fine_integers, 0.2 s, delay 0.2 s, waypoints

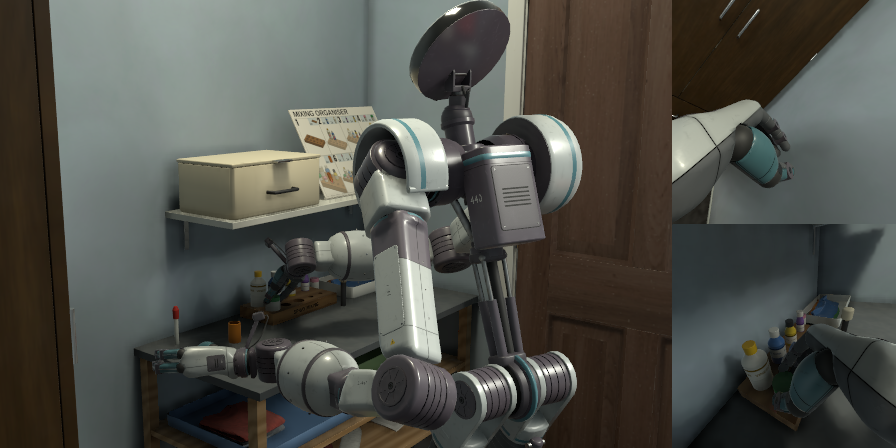R 730 178 78, 50 36 -79, 60 -80 1, 37, tips 21 28 153, 29 84 155, 6 86 155. L 332 614 98, 91 38 -18, 37 -93 -9, 22, tips 21 -37 154, 30 -80 155, 6 -79 155. Base. Camera -1296 1068 718, 86 -47 -19, -48 -88 0
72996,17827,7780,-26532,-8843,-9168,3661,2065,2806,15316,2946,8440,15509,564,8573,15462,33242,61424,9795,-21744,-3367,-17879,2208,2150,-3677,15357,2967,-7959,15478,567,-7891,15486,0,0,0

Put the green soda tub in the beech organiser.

72996,17826,7480,-26494,-9003,-9109,2250,2143,4209,15023,2915,7438,15290,584,8192,15352,33265,61434,9782,-21731,-3312,-17817,2216,2150,-3666,15373,2974,-7943,15486,569,-7805,15462,-9,36,-2
